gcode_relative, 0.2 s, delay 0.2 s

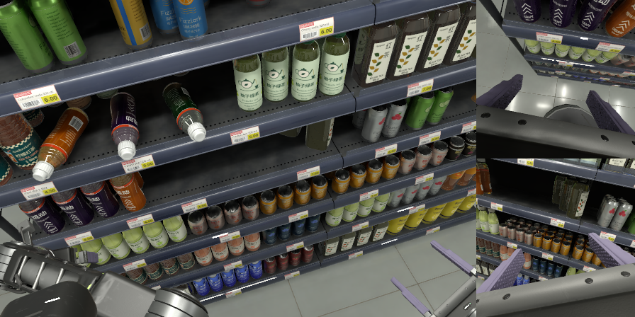R 486 -298 1080, 52 81 -28, 83 -41 37, 110. L 119 439 1069, 28 30 -91, 66 -75 -5, 110. Camera 31 -174 1920, 51 36 -78, 48 -87 -9

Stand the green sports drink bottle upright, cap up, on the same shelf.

T1 G91 G1 X-1.6 Y32.8 Z11.4 A2.0 B1.2 C-0.5 S77.0
